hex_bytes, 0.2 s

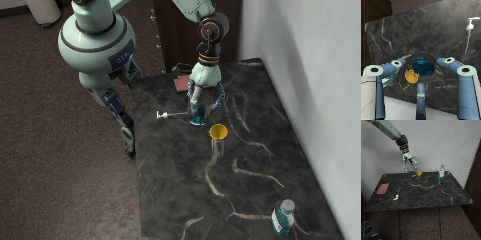R -12 758 615, -20 92 -33, 42 39 82, 71, tips 0 -44 146, 39 23 146, -37 21 146. Camera 1692, -8 80 59, 99 10 0

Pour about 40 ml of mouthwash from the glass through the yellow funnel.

6D86298599B17FF80999D800800800800800800800800800
